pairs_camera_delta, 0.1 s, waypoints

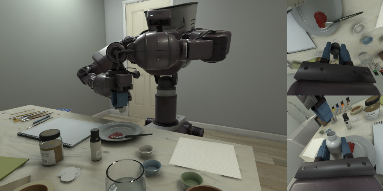R -107 32 761, 5 33 -94, -94 33 6, 33. L -88 25 621, 1 98 20, 68 15 -72, 24. Camera 318, -1 -98 -20

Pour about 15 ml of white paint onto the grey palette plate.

R: position x=+13 y=+10 z=+5 rotation rx=+5.8 ry=+9.1 rz=-11.4 grip=-8 | L: position x=+7 y=+37 z=-20 rotation rx=-0.4 ry=+34.2 rz=+6.7 grip=-24
